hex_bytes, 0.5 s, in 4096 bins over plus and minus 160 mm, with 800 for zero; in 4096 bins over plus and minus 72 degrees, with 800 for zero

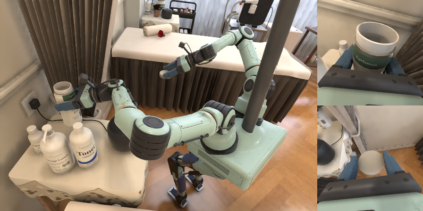R 81 461 813, -82 57 4, 5 0 100, 65. L -333 468 540, -96 28 -5, -5 0 100, 73. Camera 648, 6 65 76, 100 -9 0

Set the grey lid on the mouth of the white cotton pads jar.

80080080080080080069A7148B65E25CE8098A4531
